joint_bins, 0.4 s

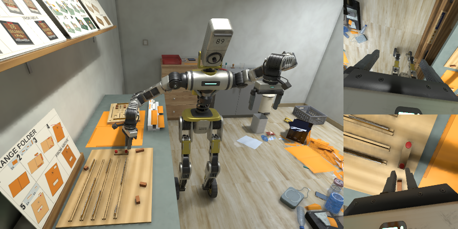R joints -22 56 27 109 -129 96 61, 313 -518 906, 10 -16 -98, -87 -49 -1, 25. L joints 130 30 -110 81 -56 97 -133, 464 155 1226, 0 0 -100, 0 -100 0, 110. Torso joints 465. Base. Camera 1208 -337 1603, -87 7 -48, 8 100 2

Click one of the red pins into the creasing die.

127 126 128 127 127 126 127 58 128 128 128 128 128 128 128 255 128 128 128 128
